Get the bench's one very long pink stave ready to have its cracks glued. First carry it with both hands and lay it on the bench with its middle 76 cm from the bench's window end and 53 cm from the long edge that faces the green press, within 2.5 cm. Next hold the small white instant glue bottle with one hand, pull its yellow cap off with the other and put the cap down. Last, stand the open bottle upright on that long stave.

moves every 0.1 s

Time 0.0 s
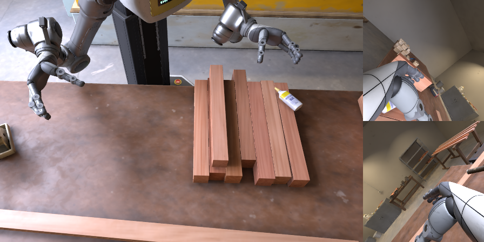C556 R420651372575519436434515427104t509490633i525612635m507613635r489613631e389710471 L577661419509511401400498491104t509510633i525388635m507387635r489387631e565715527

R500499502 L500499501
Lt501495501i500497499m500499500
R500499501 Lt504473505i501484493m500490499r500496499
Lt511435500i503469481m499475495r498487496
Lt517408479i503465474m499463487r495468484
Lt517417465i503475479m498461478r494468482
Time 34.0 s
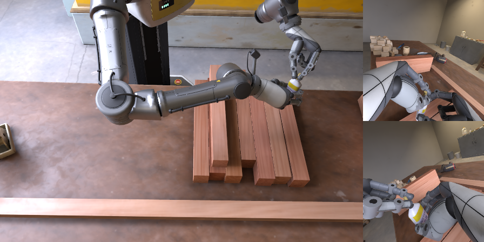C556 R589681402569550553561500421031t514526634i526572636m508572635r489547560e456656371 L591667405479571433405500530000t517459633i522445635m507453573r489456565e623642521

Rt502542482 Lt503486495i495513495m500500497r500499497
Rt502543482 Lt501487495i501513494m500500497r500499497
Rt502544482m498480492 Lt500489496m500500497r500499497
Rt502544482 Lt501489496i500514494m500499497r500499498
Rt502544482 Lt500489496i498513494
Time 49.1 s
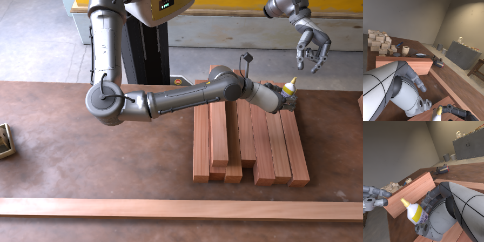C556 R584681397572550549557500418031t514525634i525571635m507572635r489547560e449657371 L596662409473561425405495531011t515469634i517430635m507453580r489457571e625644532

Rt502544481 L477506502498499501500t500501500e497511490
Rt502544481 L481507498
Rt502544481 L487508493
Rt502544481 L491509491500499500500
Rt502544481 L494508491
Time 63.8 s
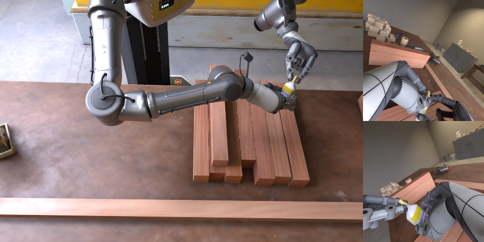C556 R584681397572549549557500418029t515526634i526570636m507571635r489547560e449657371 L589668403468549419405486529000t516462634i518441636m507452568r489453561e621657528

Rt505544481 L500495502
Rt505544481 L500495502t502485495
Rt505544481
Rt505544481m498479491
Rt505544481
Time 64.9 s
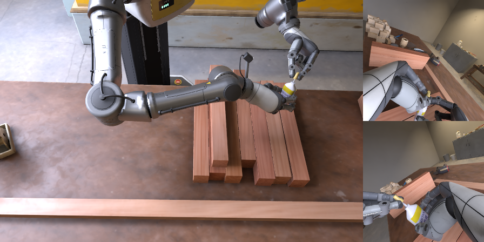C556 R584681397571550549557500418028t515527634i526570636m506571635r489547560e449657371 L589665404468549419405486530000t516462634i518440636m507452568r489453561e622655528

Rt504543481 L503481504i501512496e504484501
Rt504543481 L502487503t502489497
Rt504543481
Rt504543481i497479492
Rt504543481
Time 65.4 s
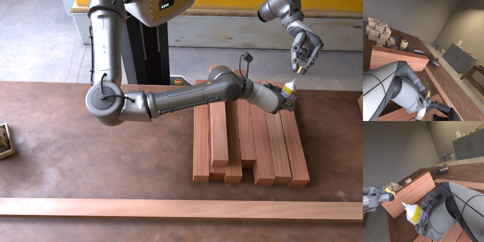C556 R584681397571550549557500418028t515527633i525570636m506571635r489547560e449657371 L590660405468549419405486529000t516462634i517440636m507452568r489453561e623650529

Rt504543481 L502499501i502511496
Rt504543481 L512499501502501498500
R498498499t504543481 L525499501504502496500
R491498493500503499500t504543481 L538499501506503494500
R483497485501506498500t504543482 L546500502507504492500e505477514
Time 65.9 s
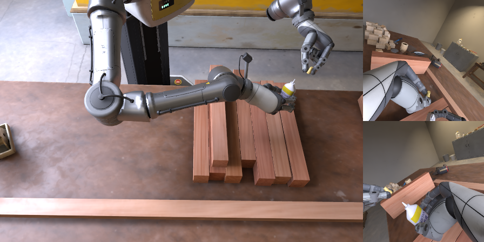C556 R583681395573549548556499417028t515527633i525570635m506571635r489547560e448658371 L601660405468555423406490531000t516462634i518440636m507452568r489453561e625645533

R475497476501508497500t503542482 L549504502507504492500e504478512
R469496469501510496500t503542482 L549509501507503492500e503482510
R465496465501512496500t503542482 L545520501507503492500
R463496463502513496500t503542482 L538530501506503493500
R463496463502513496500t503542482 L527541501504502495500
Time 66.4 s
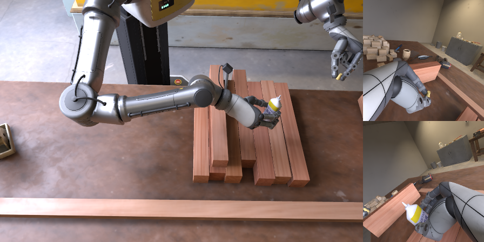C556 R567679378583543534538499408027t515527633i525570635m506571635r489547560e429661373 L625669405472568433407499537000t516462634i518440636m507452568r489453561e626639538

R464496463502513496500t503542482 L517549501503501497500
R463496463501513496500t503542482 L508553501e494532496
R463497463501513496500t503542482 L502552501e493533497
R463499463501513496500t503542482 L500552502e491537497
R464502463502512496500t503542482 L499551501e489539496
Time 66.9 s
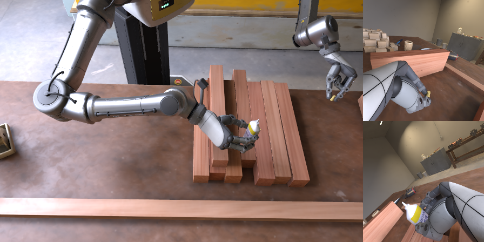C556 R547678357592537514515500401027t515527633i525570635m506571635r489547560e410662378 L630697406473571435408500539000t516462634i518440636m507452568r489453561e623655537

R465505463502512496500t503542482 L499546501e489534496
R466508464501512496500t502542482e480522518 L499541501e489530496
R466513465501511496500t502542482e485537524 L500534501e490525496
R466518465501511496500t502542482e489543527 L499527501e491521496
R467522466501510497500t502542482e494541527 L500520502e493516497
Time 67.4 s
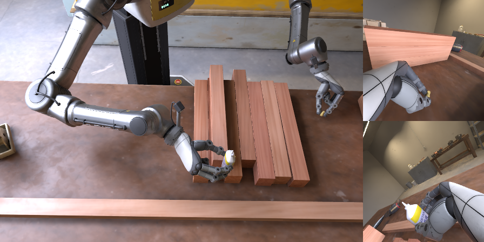C556 R529683336595530496495502400027t515527633i525570635m506571635r489547560e399674389 L630718405473571435408500538000t516462634i518440636m507452568r489453561e618669536

R470525468501509497500t502542482e498537525 L500513501e494511497
R474526473500508497500t502542482e502533523 L500506501e497506497
R477525477500507498500t502542482e505531521 Le499503498
R481523480500505498500t502542482e507527518
R486520484500504498500t502542482e507519512
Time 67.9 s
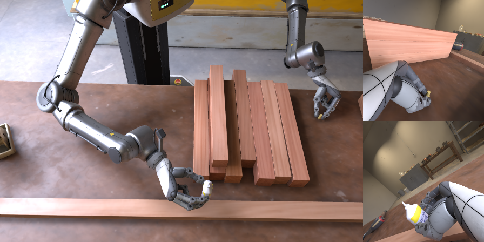C556 R514696321595527485483504402027t515527633i525570635m506571635r489547560e398689400 L630721406473571435408500538000t516462634i518440636m507452568r489453561e616672536

R489515488500504499500t502542482e505511506 L500501501
R492511492t502542482e503506503
R496505496t501542482e503503501
R500501500t501542482e503502500
R501499501500501500500t501542482e503502500
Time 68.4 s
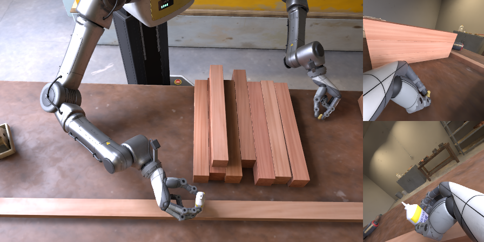C556 R510702316595526481479504402027t515527633i525570635m506571635r489547560e398691402 L630721405473571435408500538000t516462634i518440636m507452568r489453561e616672536

R502499502t501542482
Rt501542482
Rt501542482
Rt501542482 L500499501
Rt501542482
Rt501542482
Rt501542482
Rt500540483i498481493m500481491 Lt501491497i501509497
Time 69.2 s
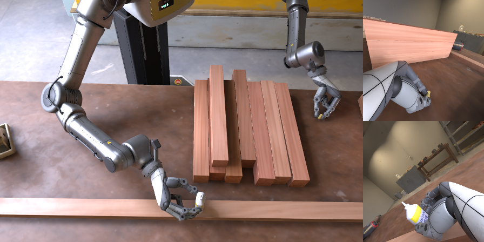C556 R511702316595526480479504402027t515527633i525570635m506571635r489547560e398692402 L630721405473571435408500538000t516462634i518440636m507452568r489453561e616672536

R501501502t498533488i499485495m500484494 L500500501t500497499i500503499
R502504502t497528491i499487496m500487495e505504501 Lt500501500i500499500
R502506502t496525492i499490497m499488495e506506502
R502506501t496523493i498491497m499489495e506507502 Lt500501500
R502505501501500500500t496521494i499492498m499490496e505505501 Lt500502500i500500499
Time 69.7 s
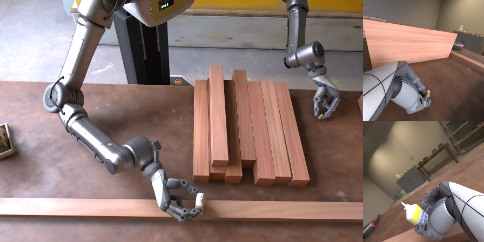C556 R511705316595526480479504402028t515527633i526570635m507571635r489547560e400694404 L630721405473571435408500538002t516463634i517438636m507452568r489453561e616672536

R502504502t495520495e505503500 Lt499504500i500498499
R501502502t495519495i499492498m499490497e503501500 Lt499508500i499492499m500500502r500501503
Rt495519495i499493498m499491497e502501499 Lt498512500i499488499m500501505r500501505
Rt495518495 Lt498513500i499492500m500501504r500501506
Rt495518495 Lt498511500m499501507r500501506
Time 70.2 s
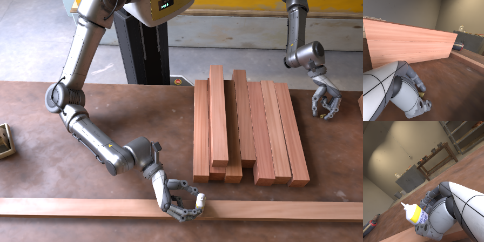C556 R511706317595526481479505402029t515526634i527570636m507571635r489547560e400695404 L630721406473571435408500538014t515471633i516428635m507453572r489455565e616672536

R500499501t495517496 Lt499508501i500501501r500501505
Rt495517495 Lt499506501i500501500m500500505r500502504
Rt495518495 L499501501r500501502
Rt495518495 Lm500500503
Rt496516496i499494498m500492497 Lt499504501
Rt498507499i499497500m500496499
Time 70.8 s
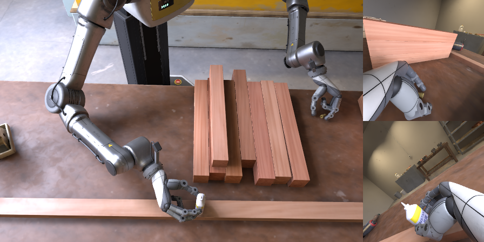C556 R511706317595526481479505402029t515526634i527570635m507571635r489547560e400695404 L630721406473571435408500538017t515474634i516428635m507454580r489457571e616672536

Rt500499500i500500501m499500500 Lt499503501
Ri500501500m500501500 Lm500499500
Rm500501500
Rt500500499i500501500m500501500
Rt500499500i500502500m500502500 Lt500503501
Rt499495500i500507499m500507499r500499502
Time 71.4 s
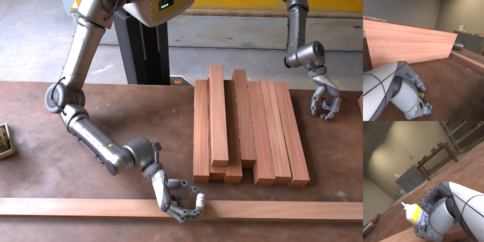C556 R511706317595526481479505402035t514523633i527573636m507574636r489547560e400695404 L630721406473571435408500538017t515474634i516428635m507453580r489457571e617672536

Rt499491500i500511499m500511499r500498505 Lt500502501
Rt499491500i499511500m500510500r500499506
Rt499496500r500499506
Rr500499505
Rt500502501r500498504
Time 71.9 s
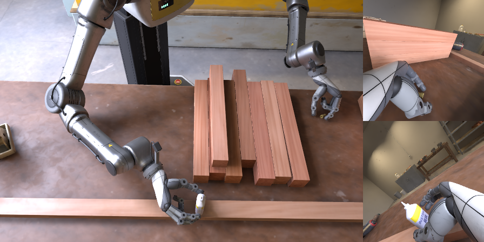C556 R511706317595526481479505402055t513514634i526585636m507586635r489545568e400695404 L630721406473571435408500538017t515473634i516428635m507453580r489457571e617672536

R493498502r500499503 L500496502t500502501
R484495504 L501488504
R473490507t500501500 L502475508t500499500
R464485509 L503466512t501497499
R467476508 L504461514t501496499e512470512
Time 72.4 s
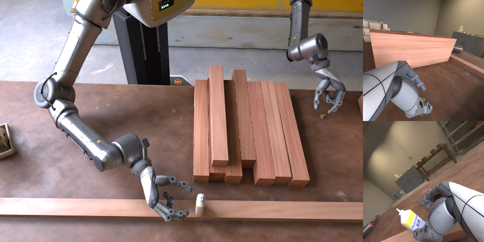C556 R500702319594526480478505403053t513516634i526585636m507586636r489544571e390690407 L631712408473571435407500538017t515474635i516428635m507453580r489457571e619666540

R477469506 L506458515e512466513
R487469504500499500500 L507461515t500498500e510468513
R491473503 L506465514e507473513
R495482502 L504471512e505477510
R498491501 L503476510e504480508
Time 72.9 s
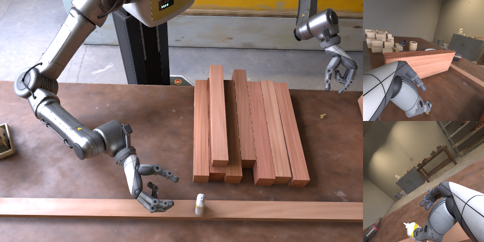C556 R492689320595526481479505402053t513516634i526585636m507586636r489544571e381680406 L634693416473571435407500538014t515470634i516428635m507453580r489457571e624651547

R499498501 L502485506e503486503
L501494503e501495500
hold
hold
L500499501
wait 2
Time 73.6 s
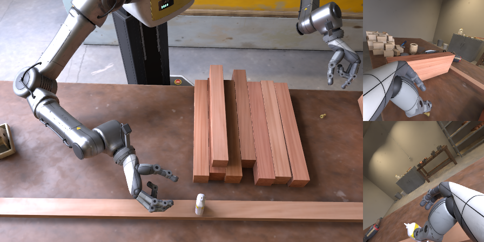C556 R492688320595526481479505402053t513516634i526585636m507586636r489544571e381679406 L635689417473571435408500538014t515470634i516428635m507453580r489457571e625647549

R501498501 L500499501
hold
hold
hold
hold
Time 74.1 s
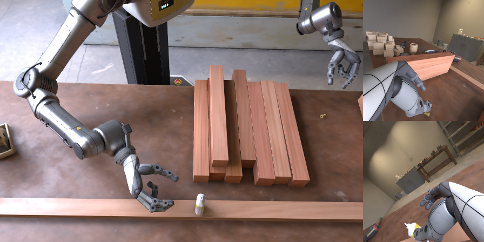C556 R493688320595526481479505402053t513516634i526585636m507586636r489544571e381679406 L635689417473571435408500538014t515470634i516428635m507453580r489457571e625647549

hold
hold
hold
hold
hold
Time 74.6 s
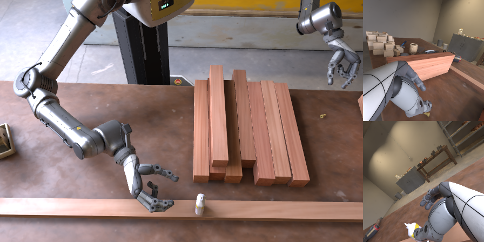C556 R493688320595526481479505402053t513516634i526585636m507586636r489544571e381679406 L635689417473571435408500538014t515470634i516428635m507453580r489457571e625647549

done
